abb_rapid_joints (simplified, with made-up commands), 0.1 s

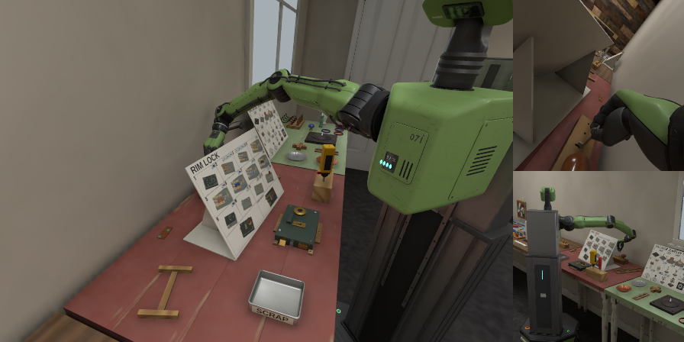R joints -49 99 53 70 64, 372 -585 119, 11 12 -99, 66 73 16, 0, tips 15 41 124, 24 53 125, 6 51 126, -10 42 56. Torso joints 635. Base. Camera 571 295 550, -36 -82 -45, -92 39 3
MoveAbsJ [-49.0,99.4,53.4,69.7,63.6], v10, fine, tool0;
g_MoveTo 0.0;
Set_thumb [15.2,41.1,124.1];
Set_index [23.5,52.6,125.5];
Set_middle [5.7,51.3,125.6];
Set_ring [-10.0,42.1,56.2];
Set_torso [635.5];
Set_base [0.0,0.0,0.0];

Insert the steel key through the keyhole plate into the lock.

MoveAbsJ [-48.3,99.9,51.9,72.3,65.2], v150, fine, tool0;
Set_thumb [16.2,52.8,120.0];
Set_index [22.0,46.1,123.0];
Set_middle [5.2,44.8,122.6];
Set_ring [-10.0,42.1,56.1];
Set_base [-0.3,0.0,0.0];
